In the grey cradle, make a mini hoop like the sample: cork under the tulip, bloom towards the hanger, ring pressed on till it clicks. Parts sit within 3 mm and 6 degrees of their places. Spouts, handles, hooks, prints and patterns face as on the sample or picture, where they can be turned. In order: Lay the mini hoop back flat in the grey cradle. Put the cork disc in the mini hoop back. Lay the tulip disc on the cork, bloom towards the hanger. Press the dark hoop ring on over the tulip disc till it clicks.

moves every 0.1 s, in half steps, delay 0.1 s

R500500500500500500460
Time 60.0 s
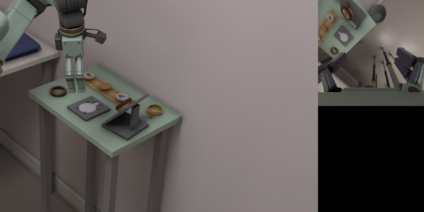C533 R463688567510599511508510401121e421659637

R504502505500508500460
R512504511503520499460
R524508523503532499460
R535514536505542498460e499528518
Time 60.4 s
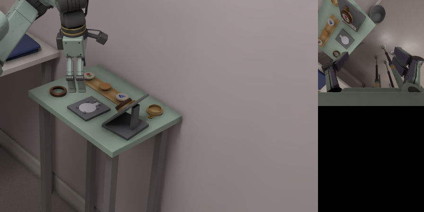C533 R465689568511599511498511401107e422660638

R545518546505546498463e478514520
R548520550507546499500e474512518
R550520551506548501500e480516516
R551522552506548501500e484518516
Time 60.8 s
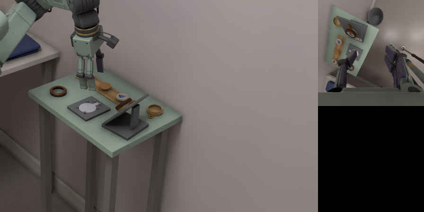C533 R475693579515598511464515408071e420665642

R551522552506548501500e493526517
R551524549506548501500e490518513
R549526548506548501500e492514509
R550526551508548502500
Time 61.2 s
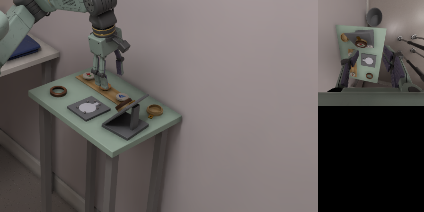C533 R486698590516598509433518428066e418670645

R548528550508548502500e503522506
R551530549507548504500e498510503
R549528548507548504500e505514503
R547530547507548504500
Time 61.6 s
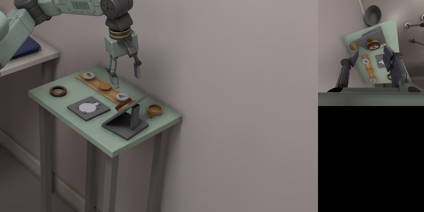C533 R497704601516598508411518457066e418674646

R547534547504548505500e512518502
R547536547504548505500e508502498
R545536546506548506500
R543538542505548507500
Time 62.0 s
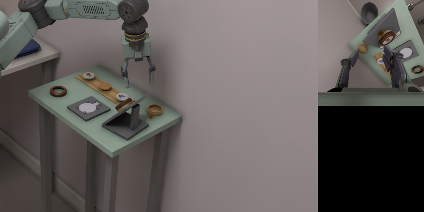C533 R507712612514599506401515492066e420677646

R543542542503548506500
R541546541503548506500
R537550537502548508500
R534554533502548508500
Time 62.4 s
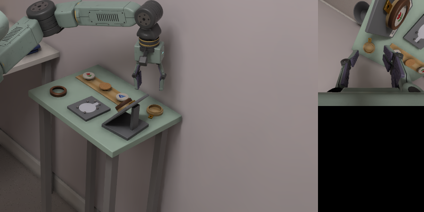C533 R516721621510599503405508529066e426683646

R528558527501548510500
R521560521500548509500
R512552511498542508500
R506536506499536506500
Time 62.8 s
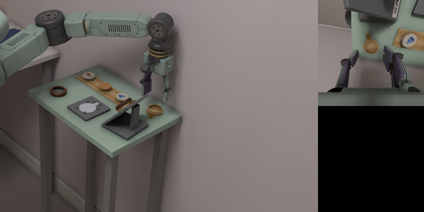C533 R522734627503600501421502561066e433690644

R501516503500522504500
R500506500
R500502500500502500500
R500500500
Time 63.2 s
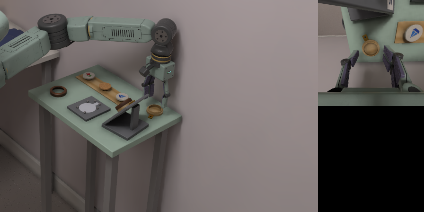C533 R522738627500600500430500571066e435692643

hold
R501508498
R501522498
R500528500
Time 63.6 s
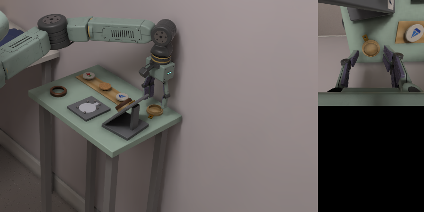C533 R522739627500600500430500572066e435693643

R500526500
R500518500
R500512500
R500506500
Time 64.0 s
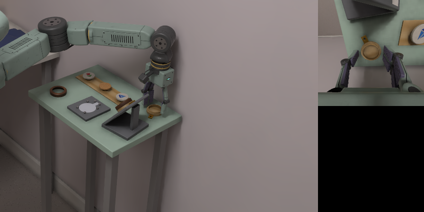C533 R522744627500600500430500572066e434695644

hold
hold
R500500500500500500478
hold
hold
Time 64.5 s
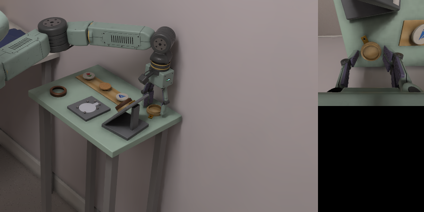C533 R522745627500600500430500572065e434696644

hold
hold
hold
R499498502500496500500
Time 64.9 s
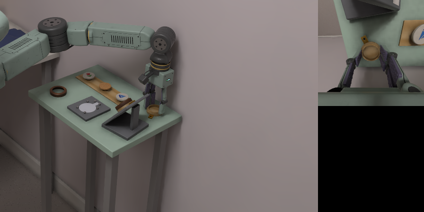C533 R522745627500600500430500572048e434696644

R497492501500482500493
R495482502500466500504
R485468506500450500500
R474460510500442500500
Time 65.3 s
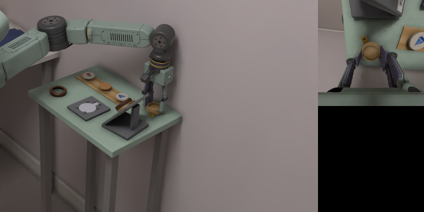C533 R521742627500600500418500558048e434695644

R464458512500436500500
R456462512499436502500
R455466511499438502500e455464514
R450470511500436500500e448458515
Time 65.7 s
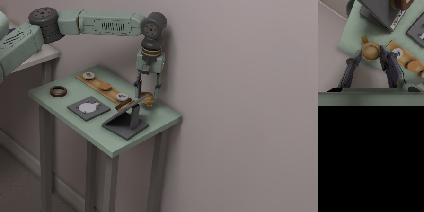C533 R513733630500600500401500513048e427690647

R448476507500436500500e447466514
R442480505499436502500
R442484502499436502500
R443488500499436502500
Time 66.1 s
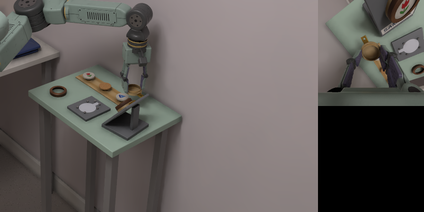C533 R501728631500600500406500465048e415682650

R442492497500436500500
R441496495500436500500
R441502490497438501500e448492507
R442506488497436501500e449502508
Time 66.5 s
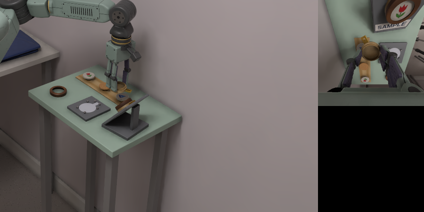C533 R488727630501600501433501425048e402677652

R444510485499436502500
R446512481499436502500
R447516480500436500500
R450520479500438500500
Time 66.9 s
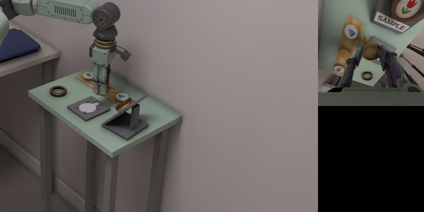C533 R476729626500600500477500403048e391676653

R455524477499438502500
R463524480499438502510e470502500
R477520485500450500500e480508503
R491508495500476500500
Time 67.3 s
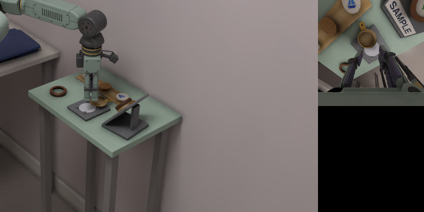C533 R467734622500600500522500403045e382673652

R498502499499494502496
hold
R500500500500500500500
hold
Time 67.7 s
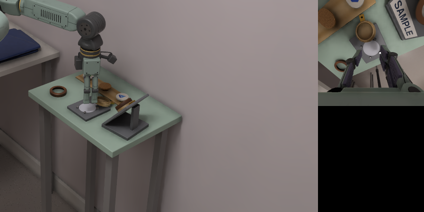C533 R466735621500600500528500404046e381674652

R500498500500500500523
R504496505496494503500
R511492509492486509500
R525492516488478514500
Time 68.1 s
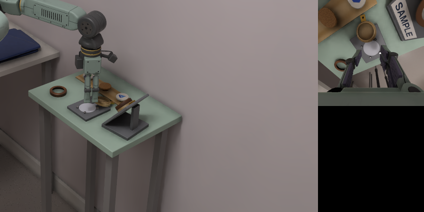C533 R467734622498600498532499405055e381674652

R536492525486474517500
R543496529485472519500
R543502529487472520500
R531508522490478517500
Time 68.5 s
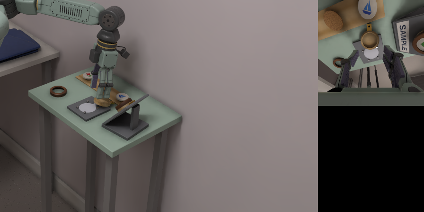C533 R475733627486598486551494414067e392674652

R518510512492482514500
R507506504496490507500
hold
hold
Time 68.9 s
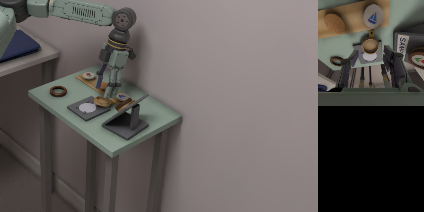C533 R478734630480596479560495420067e401676652

R500514500500500500500
R500528500
R500530500
R500524500
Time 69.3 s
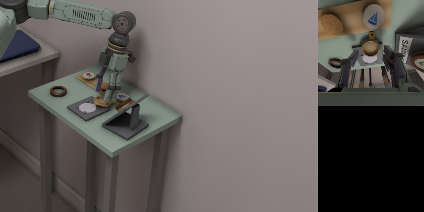C533 R478738630480596479560495420067e401677652

R500518500
R500510500
R500504500
hold
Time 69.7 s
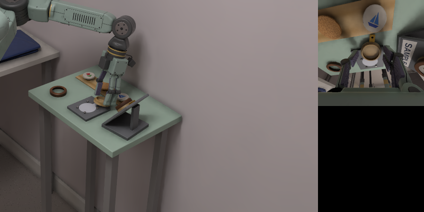C533 R478741630480596479560495420067e401679653

hold
R500500500500500500477
hold
hold
hold
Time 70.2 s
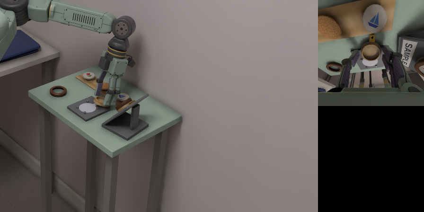C533 R478741630480596479560495420060e401679653

hold
hold
hold
R500500500500500500493
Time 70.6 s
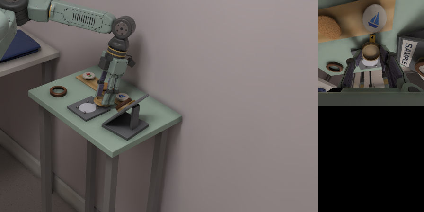C533 R478741630480596479560495420048e401679653

R500498500502498501504
R500488500506494497500
R497476498511490492500
R482462488515486490500e459472495
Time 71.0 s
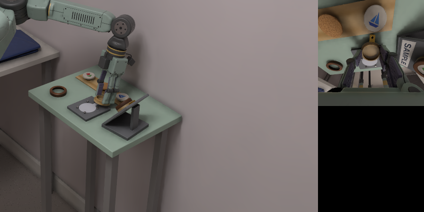C533 R478740630482597481562497422048e400678652

R465456476518482487500e443484500
R451472465519480486500e429486499
R445498463517482486500e430500502
R458512472514484487500e450520507
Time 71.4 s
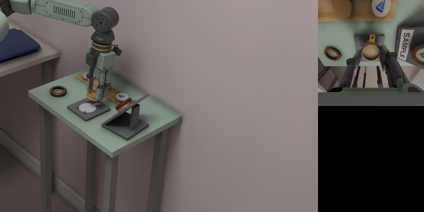C533 R470733624494600494572500431048e389673652

R478516486510488490500e469520506
R491512495505492496500
hold
hold
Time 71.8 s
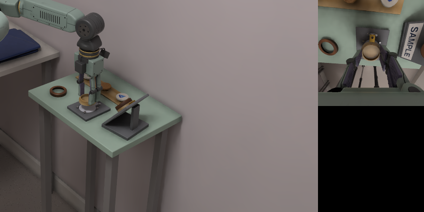C533 R465736621500600500577500437048e381676652

hold
R502512501500502500500
R502524501
R501524498
R500518500
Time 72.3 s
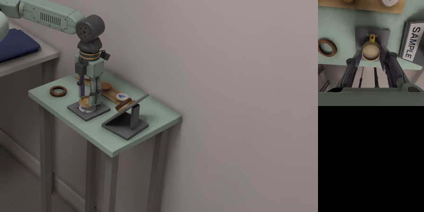C533 R466738621500600500577500436048e381677653

R500514500
R500512500
R500508500
R500504500
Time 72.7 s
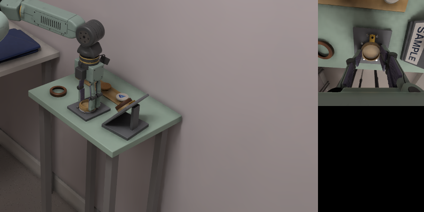C533 R466742621500600500577500436048e381678653

hold
hold
R500500500500500500512
hold
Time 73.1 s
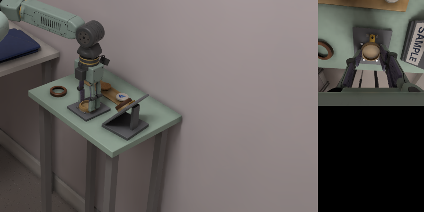C533 R466742621500600500577500436048e381678653

hold
hold
hold
hold
R501494503500498500500
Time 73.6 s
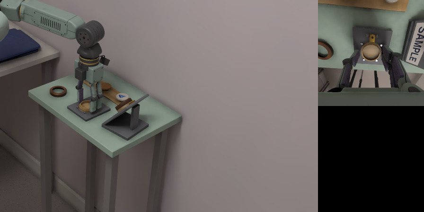C533 R466742621500600500577500436060e381678653

R502480505500492500500
R508468523500486500500
R519460552500482500500
R528466577500480500500
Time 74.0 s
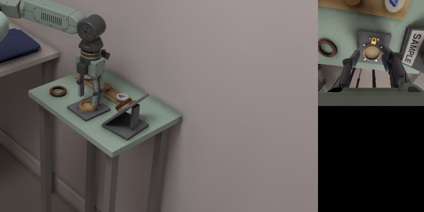C533 R467737625500600500582500442060e381676653

R533482592500478500500
R536498600500478500500
R534510595502478501500
R527514575503480499500
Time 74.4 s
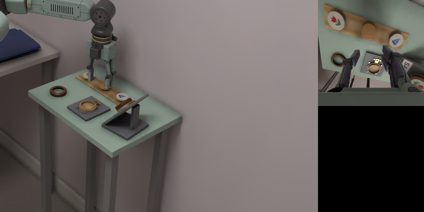C533 R474734645500600499590500456060e383676652

R518516549503484499500
R509514525501490498500
hold
hold
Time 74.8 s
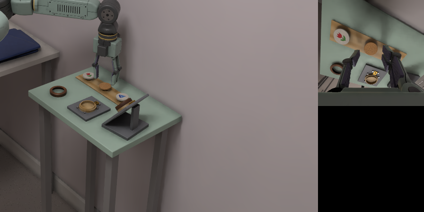C533 R477737655500600499594500466060e387678653

R500500500502500501500
R500500500
hold
R500506500
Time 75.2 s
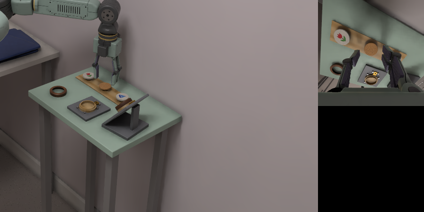C533 R477737655500600500594500466060e387677653

R500518500
R500526500
R501524498
R501518498
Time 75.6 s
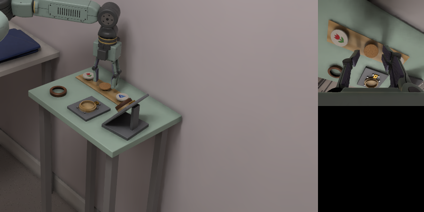C533 R477741655500600500594500466060e387679654

R500512500
R500506500
hold
hold
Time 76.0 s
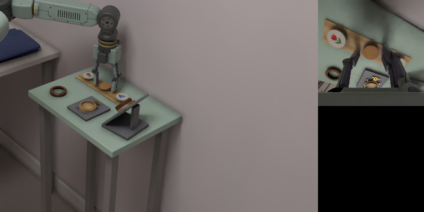C533 R477743654500600500594500466060e387680654

R500500500500500500479
hold
hold
hold
hold
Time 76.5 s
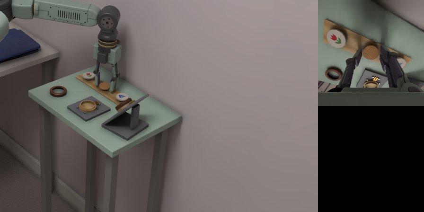C533 R477743654500600500594500466045e387680654

hold
R500498500
R497486496500498500496
R495472488500494500500e492492498
R487462463500492500500
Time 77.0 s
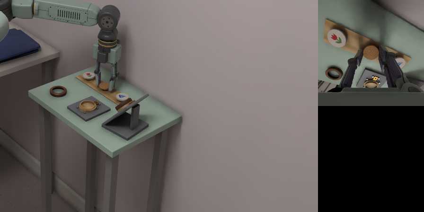C533 R477742654500600500594500467043e387679654

R477458434500490500500
R468466413500488500500
R464482404497488501500e479494497
R465498403497490501500e488518505
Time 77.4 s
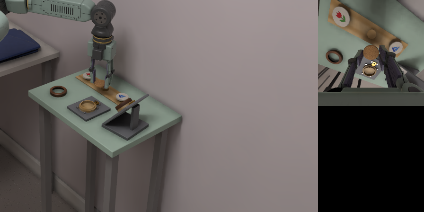C533 R473734641500600501596500474043e383674652

R469508412497490501500e495514504
R478512437499490502500
R486512460499492502500
R494510483
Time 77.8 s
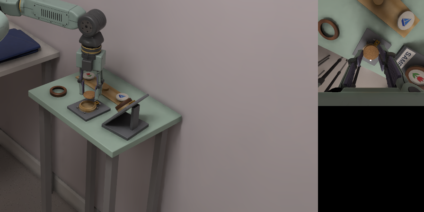C533 R466734623500600501598500481043e381675652

hold
hold
hold
R500510500
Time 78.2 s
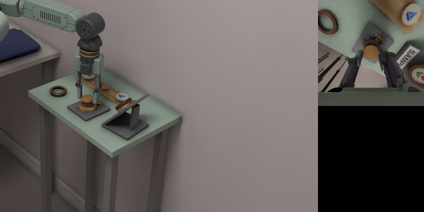C533 R466736621500600500599500483043e381675652

R501518498
R501518498
R500516500
R500512500
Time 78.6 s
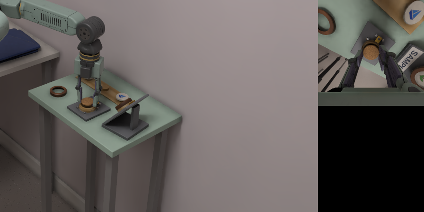C533 R466739621500600500599500483043e381676653

R500508500
R500506500
hold
hold
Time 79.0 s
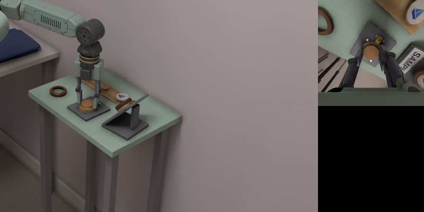C533 R466741621500600500599500483043e381677653

hold
R500500500500500500518
hold
hold
hold
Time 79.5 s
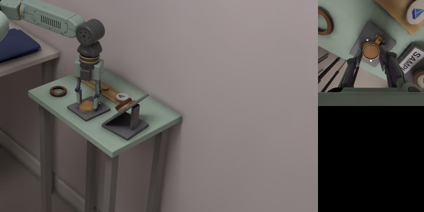C533 R466741621500600500599500483049e381677653

hold
hold
R500494504
R500480509500496500500
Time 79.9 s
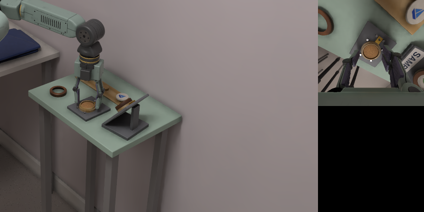C533 R466741621500600500599500483061e381677653

R498468529500494500500
R494464561500492500500
R492472587500492500500
R492484601500492500500
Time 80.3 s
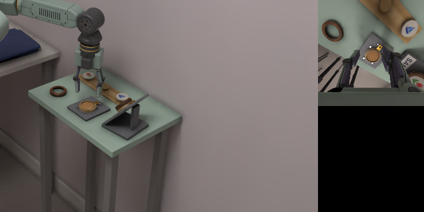C533 R465734630500600500599500488061e378675652

R492494608500492500500
R490502611500490500500e482520504
R490510609502490501500e490522506
R492514601503492499500
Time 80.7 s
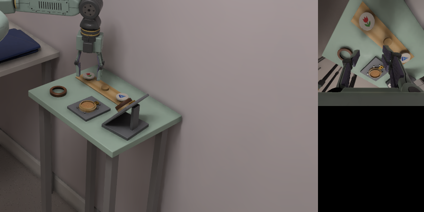C533 R463733654500600499600500495061e373678652

R493516583503492499500
R495516554502494501500
R498512529502496501500
R501506510
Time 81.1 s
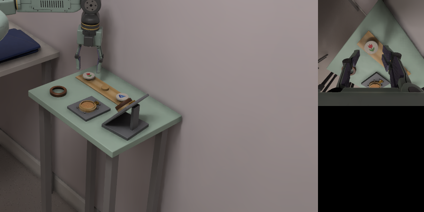C533 R461736670500600499600500500061e372681653

hold
hold
hold
R500512500
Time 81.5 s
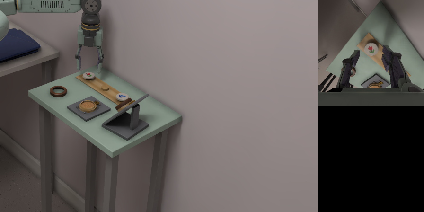C533 R461737670500600500600500500061e373682653

R500524500
R500526500
R500520500
R501514498
